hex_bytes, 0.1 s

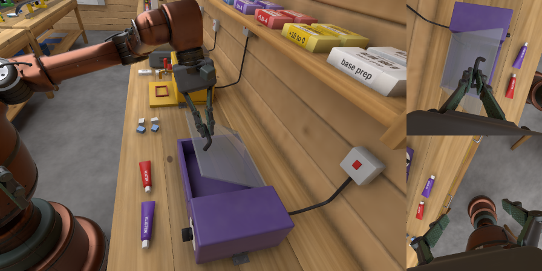R -337 344 118, 0 100 0, -54 0 -84, 138. L 32 352 429, 26 95 -20, -95 22 -21, 11. Camera 1471, 4 66 75, 100 -7 0

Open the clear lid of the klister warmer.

80080080080080080000081D6F17AA800800800FFF
